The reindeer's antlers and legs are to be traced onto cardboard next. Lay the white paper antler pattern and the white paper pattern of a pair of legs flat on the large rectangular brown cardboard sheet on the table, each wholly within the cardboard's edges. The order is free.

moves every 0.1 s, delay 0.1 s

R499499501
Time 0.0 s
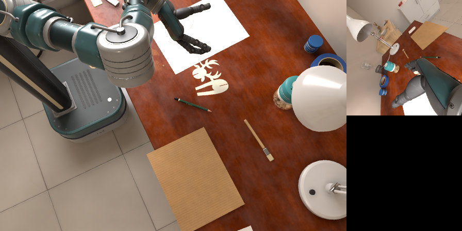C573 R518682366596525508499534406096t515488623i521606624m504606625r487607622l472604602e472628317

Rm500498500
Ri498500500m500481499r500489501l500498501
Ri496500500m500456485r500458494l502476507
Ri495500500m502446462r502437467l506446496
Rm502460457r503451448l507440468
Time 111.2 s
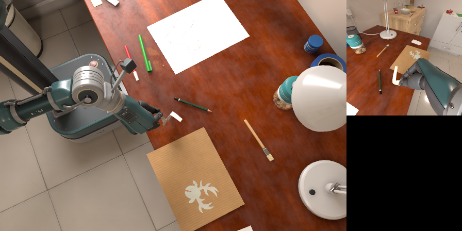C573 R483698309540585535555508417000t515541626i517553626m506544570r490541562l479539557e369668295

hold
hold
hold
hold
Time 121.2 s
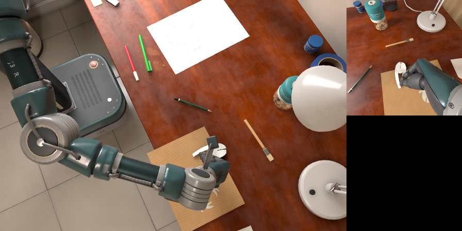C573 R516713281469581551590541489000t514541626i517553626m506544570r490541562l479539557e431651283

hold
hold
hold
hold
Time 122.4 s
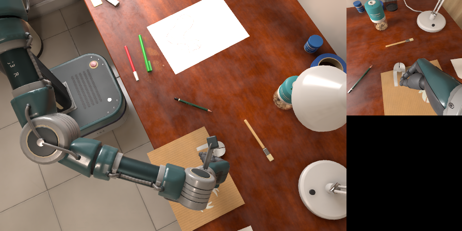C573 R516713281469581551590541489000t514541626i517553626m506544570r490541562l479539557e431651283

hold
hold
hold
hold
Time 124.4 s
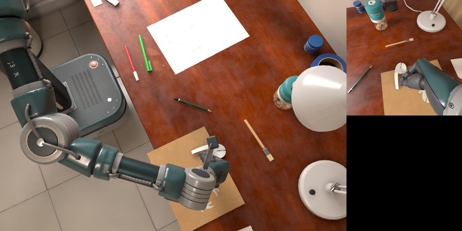C573 R516713281469581551590541489000t514541626i517553626m506544570r490541562l479539557e431651283

hold
hold
hold
hold
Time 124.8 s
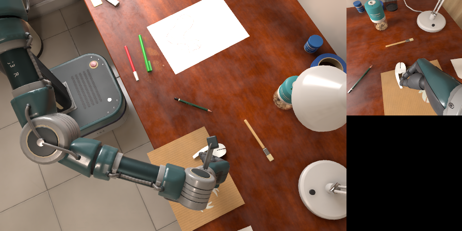C573 R516713281469581551590541489000t514541626i517553626m506544570r490541562l479539557e431651283

hold
hold
hold
hold
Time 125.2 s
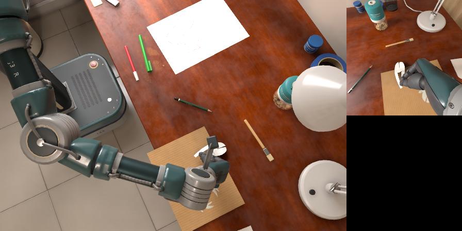C573 R516713281469581551590541489000t514541626i517553626m506544570r490541562l479539557e431651283

hold
hold
hold
hold
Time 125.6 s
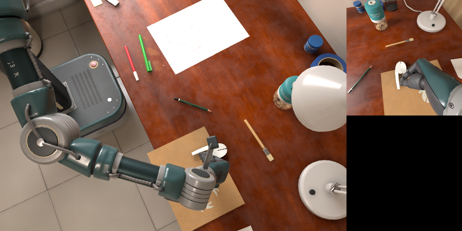C573 R516713281469581551590541489000t514541626i517553626m506544570r490541562l479539557e431651283

hold
hold
hold
hold
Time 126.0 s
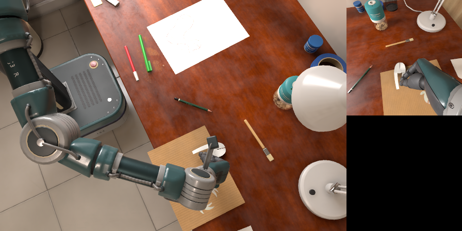C573 R516713281469581551590541489000t514541626i517553626m506544570r490541562l479539557e431651283

hold
hold
R497498501500500497500
R496498501500500495500
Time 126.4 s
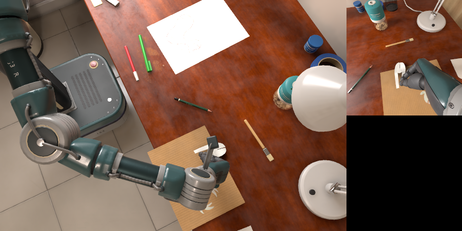C573 R516713281470581551590541489000t514541626i517553626m506544570r490541562l479539557e431651283

R494498501501500493500
R494496501501501491500
R493495500501501488500
R492495500501500486500
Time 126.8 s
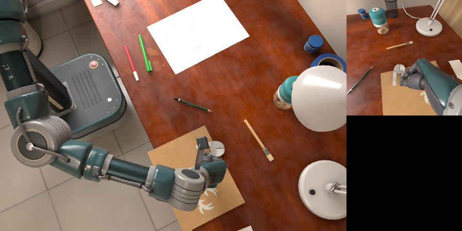C573 R515712281479583552594531488000t514541626i517553626m506544570r490541562l479539557e425654282

R491495500501500484500
R491495500501500483500
R490495499501500481500e472522509
R490494499501500480500
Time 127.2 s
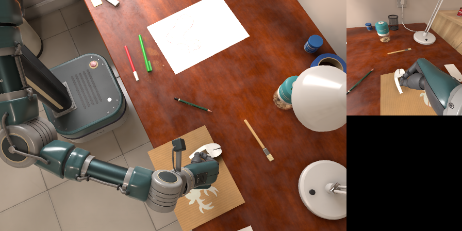C573 R513710281498585553599510489000t514541626i517552626m506544570r490541562l479539557e413661283

R490493499501500479500
R491493500502500479500
R492492500502500479500
R492493500502500479500
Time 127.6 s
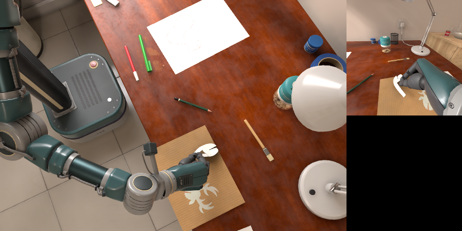C573 R510707280522581554598481489000t513540626i517552626m506544570r490541562l479539557e402671289

R492492500502500479500
R491493500502500480500
R491493500501500480500
R492494501501500479500
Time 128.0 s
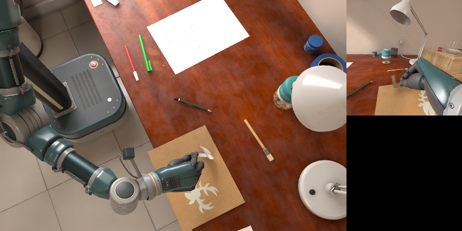C573 R508704280543571556589455488000t513540626i517551626m506544570r490541562l479539557e398682298

R493494501501500479500
R494495501502500480500
R495495500502500480500
R495496500501500481500
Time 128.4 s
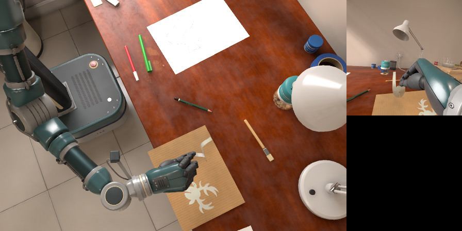C573 R506701280561555557572432487000t513540626i517551625m506544570r490541562l479539557e400690308

R496496500501500483500i500495498
R496496501501500485500
R497497501501500487500t503511497i501495498
R497497501501500489500i501495498
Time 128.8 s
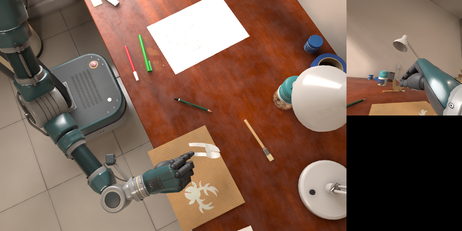C573 R505699279573537557553416485000t513539626i517550625m506544570r490541562l479539557e406694315

R498498501500499492500
R498498501500499494500t502512497
hold
hold
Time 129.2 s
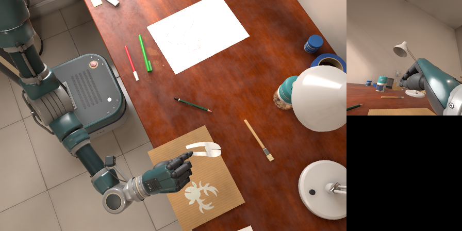C573 R504698279576530558546412486000t513538626i517549625m506544570r490541562l479539557e409694316

R500499501500500500500
hold
hold
R499499501
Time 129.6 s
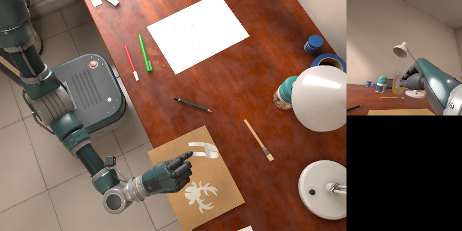C573 R504698279576530558545412485000t513538626i517549625m506544570r490541562l479539557e409694316

hold
hold
hold
hold
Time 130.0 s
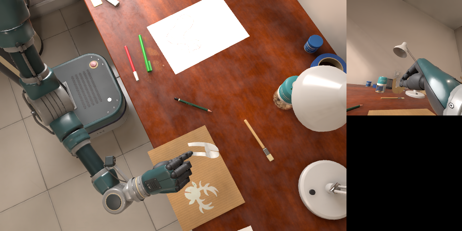C573 R504698279576530558545412485000t513538626i517549625m506544570r490541562l479539557e409694316

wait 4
R498499500500500502500
R496499500500499504500
R493499499499499507500
R491498498498499509500e485495489
R489497497498499511500e481493486
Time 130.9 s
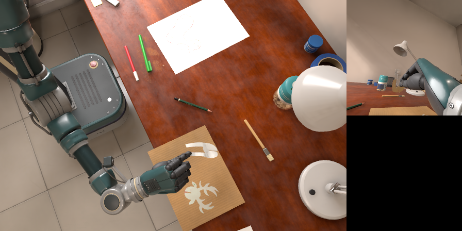C573 R503698279574534559550415486000t513538626i517549625m506544570r490541562l479539557e406694315

R488497496498498513500
R487498496498498515500
R486498496498497517500
R484497495498497519500
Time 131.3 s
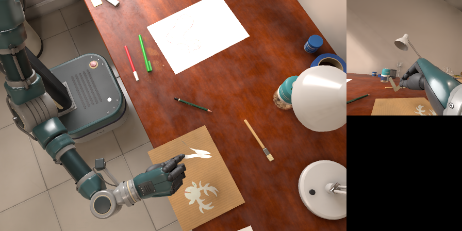C573 R498698277565548559565424490000t513539626i517549625m506544570r490541562l479539557e398691310

R484497494497497520500
R483497494497497520500
R484498495497497520500
R484498495497497520500
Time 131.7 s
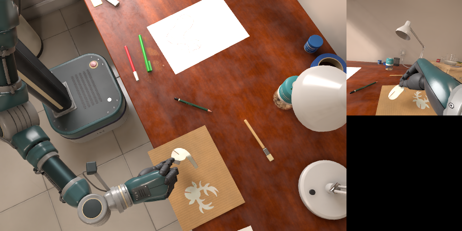C573 R491698275548565559583444495000t513539626i517549625m506544570r490541562l479539557e389683301

R484498495497497520500
R484498495497497520500
R484499496497497520500
R484500496497498520500e496469479
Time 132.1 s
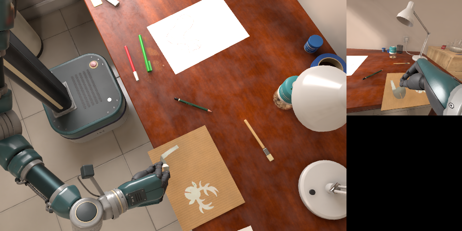C573 R484698272525577558595469500000t513539626i517549625m506544570r490541562l479539557e384673292

R484500496496499520500e497471481
R484500495496500520500e502480486
R483501496496500520500e507491492
R484501496496500520500e510495495
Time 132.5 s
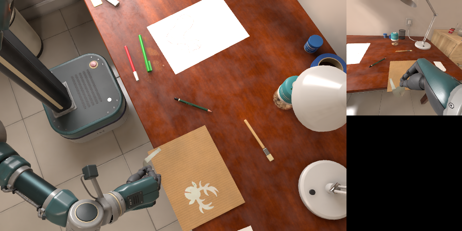C573 R476699270502584554600496503000t512539626i517550625m506544570r490541562l479539557e382662285

R484501496495500520500e512494494
R485501496496500519500e512495494
R486502496496499517500e513497495
R489502497497499515500e513500497
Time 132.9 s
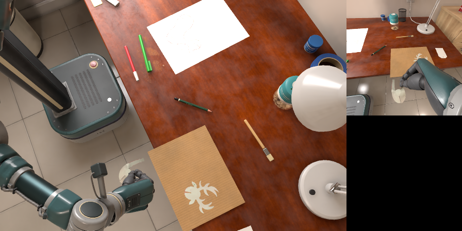C573 R469699267479584550597523502000t512539626i517549625m506544570r490541562l479539557e385660284

R492504498497500513500e512498497
R495510500498500510500e510496496
R499516501498500508500
R502520502499500506500
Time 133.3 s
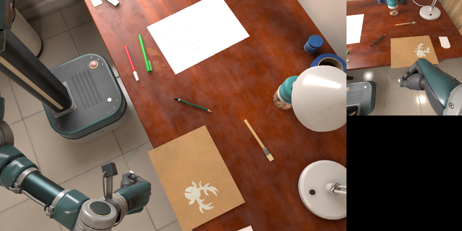C573 R464701266464581547592540501000t512539626i517549625m506544570r490541562l479539557e389660283

R506519503499500504500
R512515505499500503500
R518511507
R522506509499500501500
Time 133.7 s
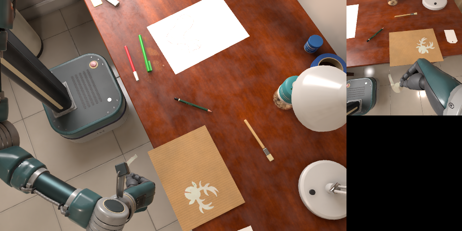C573 R467709267458579546588547500000t512539626i517549625m506544570r490541562l479539557e394660282

R525502509
R526499509
R526499509
R525499510500500500500
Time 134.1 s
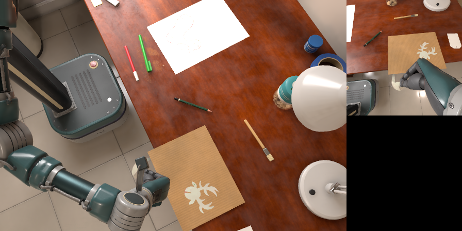C573 R476710270458579545588547500000t512539626i517549625m506544570r490541562l479539557e401660282

R526499510
R526499510
R525500509500500499500
R525501509500500498500
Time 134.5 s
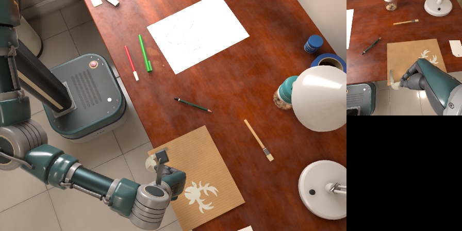C573 R486710273457578545588548500000t512539626i517549625m506544570r490541562l479539557e410659281

R525502509500500498500
R525503509500500498500
R525502509500500497500
R524502509500500497500
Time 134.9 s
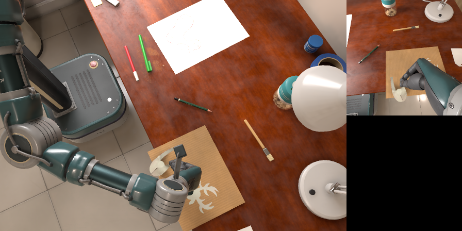C573 R497711276459579545589546501000t512539626i517549625m506544570r490541562l479539557e418658283

R524502510501500497500
R524503509501500497500e523496506
R523503509500501496500
R518505507500501494500
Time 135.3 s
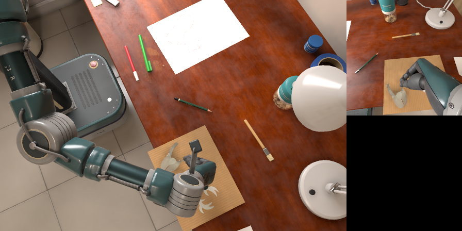C573 R507713280462580546590543502000t511539626i517548625m506544570r490541562l479539557e427657285

R513507506501500492500
R509509504502500491500
R507509504502500491500
R506507504502501492500
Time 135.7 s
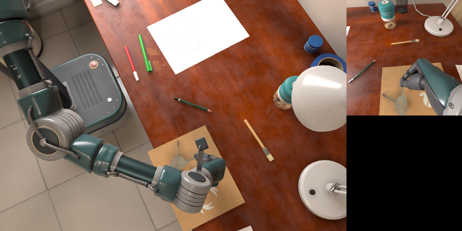C573 R514716282469583547594534502000t511539626i517548625m506544570r490541562l479539557e430660287

R505504503501500493500
R502502502
R499501501500500498500
hold
